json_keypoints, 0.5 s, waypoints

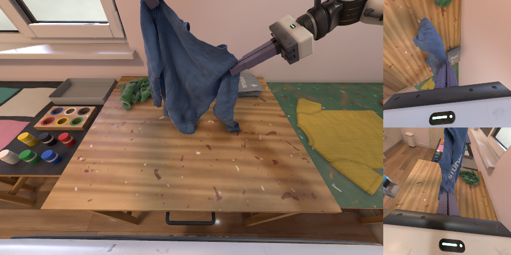R 541 -119 1099, 3 81 -58, 100 0 5, 2. L 561 95 1251, 42 -43 -80, 89 1 47, 3. Base. Camera 146 1 1306, 63 1 -77, 1 -100 0
{"right": {"points": [537.0, -216.4, 1169.0, 530.0, -118.6, 1098.9, 552.4, -118.7, 1100.1]}, "left": {"points": [509.9, 147.2, 1346.8, 570.5, 95.1, 1256.6, 550.5, 94.9, 1246.1]}, "base": [0.0, 0.0, 0.000]}

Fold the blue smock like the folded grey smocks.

{"right": {"points": [511.8, -196.0, 1246.0, 520.9, -125.4, 1148.9, 540.6, -125.5, 1152.8]}, "left": {"points": [492.4, 172.4, 1345.5, 554.0, 120.3, 1255.8, 531.9, 120.1, 1244.2]}, "base": [0.1, 0.0, 0.000]}
